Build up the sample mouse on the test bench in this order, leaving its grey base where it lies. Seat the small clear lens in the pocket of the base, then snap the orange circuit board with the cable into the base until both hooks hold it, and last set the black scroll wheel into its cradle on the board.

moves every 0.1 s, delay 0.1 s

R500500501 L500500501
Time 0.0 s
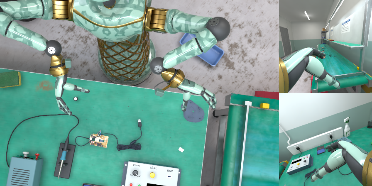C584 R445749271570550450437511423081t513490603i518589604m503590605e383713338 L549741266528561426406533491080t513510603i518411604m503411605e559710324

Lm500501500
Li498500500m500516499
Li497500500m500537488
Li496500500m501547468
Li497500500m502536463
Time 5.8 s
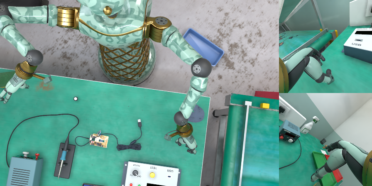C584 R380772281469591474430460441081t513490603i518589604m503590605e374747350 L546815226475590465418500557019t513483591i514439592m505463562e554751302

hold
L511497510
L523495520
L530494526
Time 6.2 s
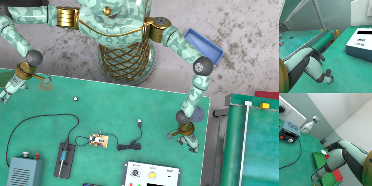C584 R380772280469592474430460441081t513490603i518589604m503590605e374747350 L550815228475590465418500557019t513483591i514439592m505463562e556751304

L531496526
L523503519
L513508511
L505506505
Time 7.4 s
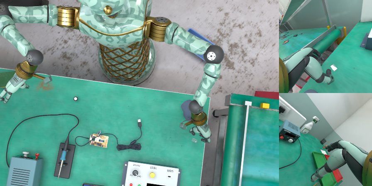C584 R380772281469591474430460441081t513490603i518589604m503590605e374747350 L562818236477591465416500555019t513483591i514439592m505463562e566754315

L498516492500494500500
L498514494500495500500
L498512497
L498509499499498500500
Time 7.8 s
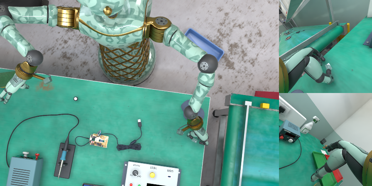C584 R380772280469591474430460441081t513490603i518589604m503590605e374747350 L561825233480591463412500547019t513483591i514439592m505463562e561756307

L498506499
L499507499
hold
hold
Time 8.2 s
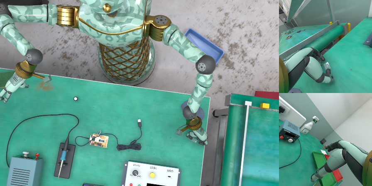C584 R380772281469591474430460441081t513490603i518589604m503590605e374747350 L561826233481590462411501546019t513482589i514438591m505463562e560757305

hold
Lt501497502i500504501
Lt501496501
Li500504501
Li500504501
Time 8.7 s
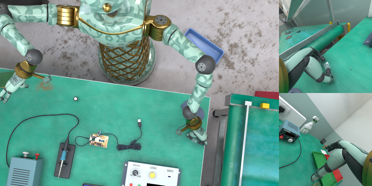C584 R380772281469591474430460441081t513490603i518589604m503590605e374747350 L560826233480590462411500546016t514481590i514440591m505463562e560757305

Li500504501
Lt500498501i500504501
Lt500497501i501504501
L500506500i501504501
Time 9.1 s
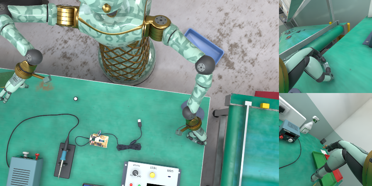C584 R380772281469591474430460441081t513490603i518589604m503590605e375747350 L560826232481590462411500546012t515479589i514444591m505463562e559757305

Lt499497501i500504501
Lt499501500i499500500
Lt499499500i500502499m500500499
L501506500t499497500i500503499m500500497
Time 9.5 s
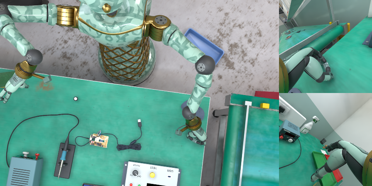C584 R380772281469591474430460441081t513490603i518589604m503590605e375747350 L560826232481590462411501546010t515477590i515446591m505463562e559757305

Lt500497500
Lm500500497
Lm500500497
L502503500
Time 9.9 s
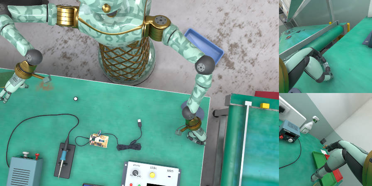C584 R380772281469592474430460441081t513490603i518589604m503590605e375747350 L560826232481590462411500546009t515477590i515446591m505463559e559757305

L502501500
L502497500m500500497
L501493501
L500489502i501504499
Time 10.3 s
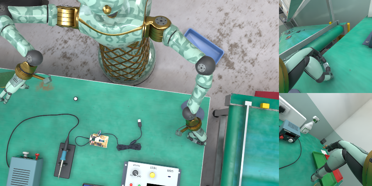C584 R380772280469592474430460441081t513490603i518589604m503590605e375747350 L560825232481591462411500546009t515477590i515446591m505463557e560757305

L500487503t499499499
L500491503m500500501
L499497502i500503499m500500502
hold
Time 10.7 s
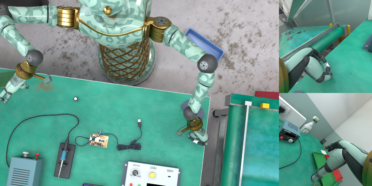C584 R380772281469591474430460441081t513490603i518589604m503590605e374747350 L560821232480590462411500546009t515477590i515446592m505463555e561755307

hold
hold
hold
L500490509500502500500
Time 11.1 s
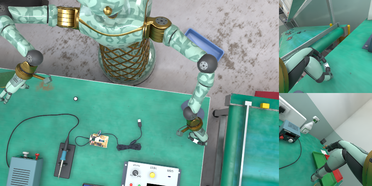C584 R380772280469591474430460441081t513490603i518589604m503590605e374747350 L560821232481591462411500546009t514477590i515446592m505463557e561755307

L500482518500504500500
L500485532500506500500e524504534
L500493543500508500500e530522545
L498498538500508500500e526540544
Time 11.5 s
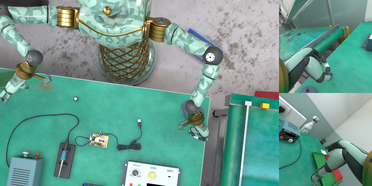C584 R380772280469592474430460441081t513490603i518589604m503590605e374747350 L560816240479591464414500551009t514477590i515446592m505463557e567754317

L496501529501507500500t500498499i501504498e516561537
L496502525501506500500e504566530
L497503525500505500500t500497499i501505498m500500499e497551527
L499505530500506500500
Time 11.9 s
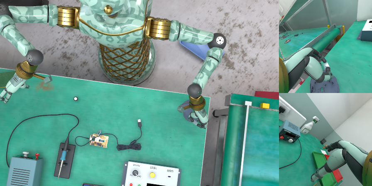C584 R380772281469591474430460441081t513490603i518589604m503590605e374747350 L559816253474590466420500560009t515477590i515446592m505463557e575779334

L499508533500506500500m500500498
L499512525500504500500
L500514513501503500500
L500509505i500504498
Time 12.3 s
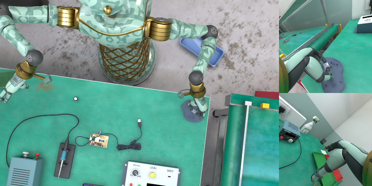C584 R380772281469591474430460441081t513490603i518589604m503590605e374747350 L559819266472590468425500566009t515477591i515446592m505463555e571793348

Lt500498499i500503499m500500501
hold
Lm500500502
hold
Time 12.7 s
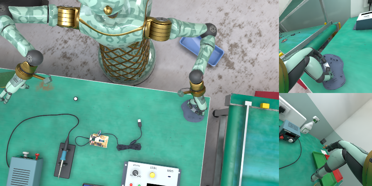C584 R380772280469592474430460441081t513490603i518589604m503590605e374747350 L559822267471591469426500567009t515477591i515446592m505463555e571794349

hold
L499500500
hold
hold
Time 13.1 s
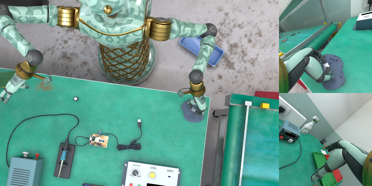C584 R380772281469591474430460441081t513490603i518589604m503590605e374747350 L559822267471591469426500567009t515477591i515446592m505463557e571794349

hold
L498505502498502501500
L497509502496503502500
L498506502497502502500
hold
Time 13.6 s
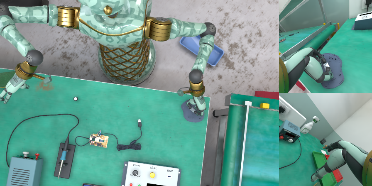C584 R380772280469591474430460441081t513490603i518589604m503590605e374747350 L558824267469589467428500569009t515477591i515446592m505463557e570795351

hold
hold
L500500500499501500500
L501500500
L501500501499501501500
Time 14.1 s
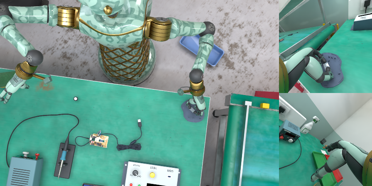C584 R380772280469591474430460441081t513490603i518589604m503590605e374747350 L558824267468589466429501570009t515477591i515446592m505463557e570796352

L500501501
L499501501500500500500
L499501501
hold
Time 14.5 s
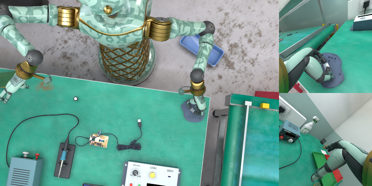C584 R380772281469591474430460441081t513490603i518589604m503590605e374747350 L558824267467588466429501571009t515477591i515446592m505463557e570796352

hold
L500500501
L500499501
hold
L500499501499499500500
hold
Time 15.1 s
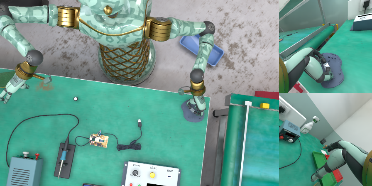C584 R380772280469591474430460441081t513490603i518589604m503590605e374747350 L558824267467588466429501570009t515477591i515446592m505463557e570796352

L499500501
L499501501
L500501501e498503499
hold
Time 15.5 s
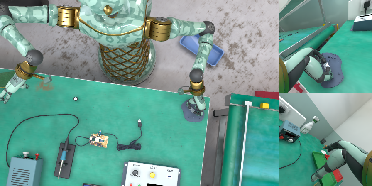C584 R380772281469591474430460441081t513490603i518589604m503590605e374747350 L558824267468588465429501570009t515477591i515446592m505463557e569796352

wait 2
L500500501
L500499501
L500499501500500501500
L500499501499499501500
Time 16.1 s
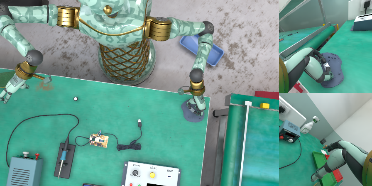C584 R380772280469592474430460441081t513490603i518589604m503590605e374747350 L558824267468588465428501570009t515477591i515446592m505463557e569797352

L500500501
hold
L500501501
hold
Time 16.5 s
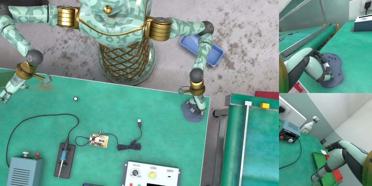C584 R380772281469591474430460441081t513490603i518589604m503590605e374747350 L558824267467587464428501569009t515477591i515446592m505463557e569797352

hold
L500500501
L500499501
L500498501500501500500
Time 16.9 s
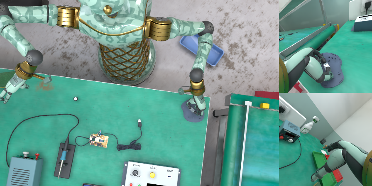C584 R380772281469591474430460441081t513490603i518589604m503590605e374747350 L558824267467587464428501569009t515477591i515446592m505463557e569797352

hold
L500500501
hold
L500501501
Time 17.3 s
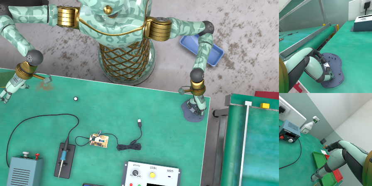C584 R380772281469591474430460441081t513490603i518589604m503590605e374747350 L558824267467588465428501570009t515477591i515446592m505463557e569797352

hold
hold
hold
L499499501500501500500
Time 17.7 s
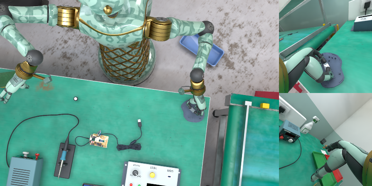C584 R380772281469591474430460441081t513490603i518589604m503590605e374747350 L558824267467588465428501570009t515477591i515446592m505463557e569797353

L499498502
L499499502
L499501501
hold
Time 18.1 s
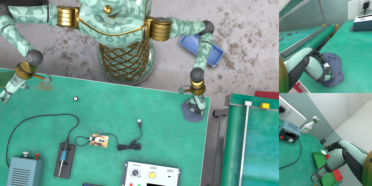C584 R380772281469591474430460441081t513490603i518589604m503590605e374747350 L558824267466588465429501571009t515477591i515446592m505463557e569797353

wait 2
Lt500499499i500501499
Lt500501500i500501500
Lt500502500i500498500
Lt500503500i500497500
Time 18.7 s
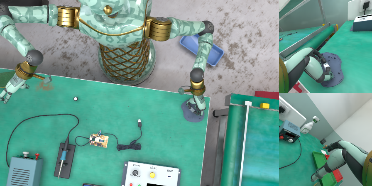C584 R380772281469591474430460441081t513490603i518589604m503590605e374747350 L558824267466588465429501571010t515477591i515446592m505463557e569797353

Lt499506501i499493500m500500501
Lt499504500m500500503
Lm500500504
Lm500500504
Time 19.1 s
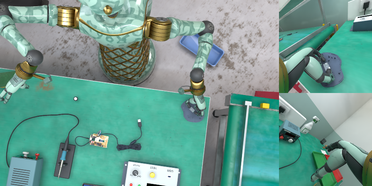C584 R380772281469591474430460441081t513490603i518589604m503590605e374747350 L558824267466588465429501570018t514482591i514440592m505463558e569797353

Lm500500503
hold
hold
L499499503
L497499504
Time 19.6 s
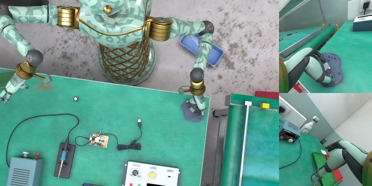C584 R380772280469591474430460441081t513490603i518589604m503590605e374747350 L558824267466588465429501571018t514482591i514439592m505463562e569797353

L497499503
L498500503
L498500503
hold
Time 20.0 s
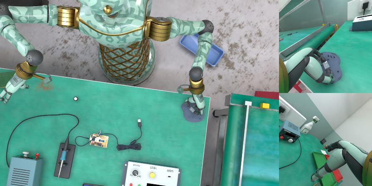C584 R380772281469591474430460441081t513490603i518589604m503590605e374747350 L556824268466588465429501570018t514482591i514439592m505463562e569797354

L499500502
hold
L500500501
hold
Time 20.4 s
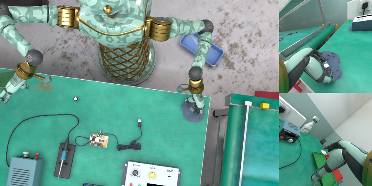C584 R380772281469591474430460441081t513490603i518589604m503590605e374747350 L556824268466588465429501570018t514482591i514439592m505463562e568797354

hold
Ri499500500m500494500
Ri497500500m500472495
Ri496500500m501453477
Ri496500500m502456463
Rm503475466
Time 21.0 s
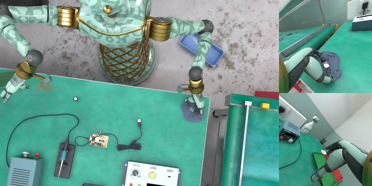C584 R380772281469591474430460441073t513490603i515589604m502562600e374747350 L556824268466588465429501570018t514482591i514439592m505463562e568797354

hold
Rm500498493
Rm500499495
R502501500t500504501i500496501 L500498501t500504500i500496500
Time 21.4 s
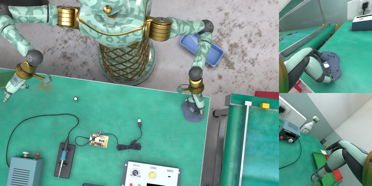C584 R380772281469591474430460441060t513489603i513588604m505537566e374747350 L556824268466588465429501571018t514482591i514439592m505463562e568797354

R511506496499496499500t500512501i500488501 L500490501t499510502i499488503
R522511491499491498500i500488501m500500499 L499481500499501499500t499512505i499487505
R531515486499487497500t500513500i500491499 L494474498498506495500e505493492
R537518483498485496500t500511500i500492499 L488470495497511491500e507490488
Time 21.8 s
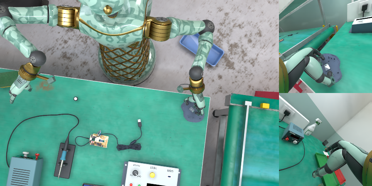C584 R385775278472592471434460437045t513499605i513577606m505536563e375746348 L556820268467588465429502571031t513490593i513430595m505463562e569796353

R539520483498485496500t500513500i500490500 L481471491496513491500t500502501
R539520483498485496500t500513500i500488500 L475475488496514491500
R540519482498484496500t500511500i500488500 L472480486497516492500
R540519482498484496500t500509500i500488500 L471483485497517494500
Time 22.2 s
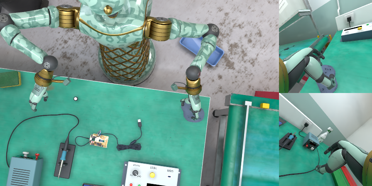C584 R402783270484592464447461424025t513513605i513565606m505536562e379743339 L549808264473590466445514582038t513495596i513426597m505463562e573789346

R539520483498484496500t500509500i500495500 L470485486498517494500
R538520483499484495500t500503500i500495500 L471485486498516494500
R538519482500484495500t500504500e511510475 L474487488497514496500
R539519481500484495500t500502499i500495499 L479490491497511497500
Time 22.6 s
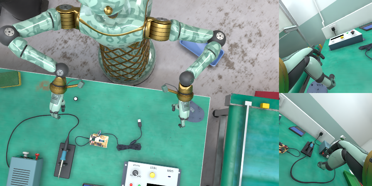C584 R420792261498592460464462415011t513523605i513556606m505536562e385743328 L536801257474592470469521593038t513495596i513426597m505463562e575776335

R539519481501484495500t500509498i501490497m500500498 L488494495498507498500
R538519482502484495500t500501500i499500500m500501500
R538518482503484495500i500503501m500500501
R537518481504483495500i499505501m500500501
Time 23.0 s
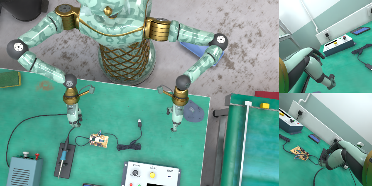C584 R438801252514592464483466407002t513528604i514548604m505537561e392747317 L530798254474592471480524595038t513495596i513426597m505463562e575770331

R534519482504484496500
R530519484504486497500
R522517488503490497500
R513515493502494498500
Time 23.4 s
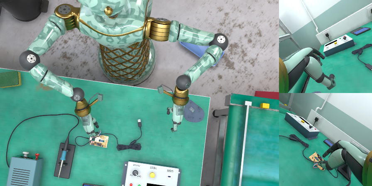C584 R454809245526593475504474404007t513525604i513553605m505537563e401752309 L530798254474592471480525595038t513495596i513426597m505463562e575770331

R505509498
R501503500
hold
hold
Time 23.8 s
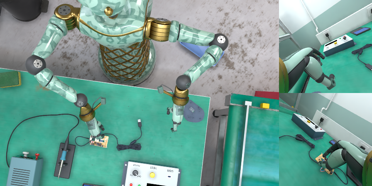C584 R458814242529593479509476403007t513525605i513553605m505537562e404755306 L530798254474592471480525595038t513495596i513426597m505463562e575770331

hold
hold
R498499501
hold
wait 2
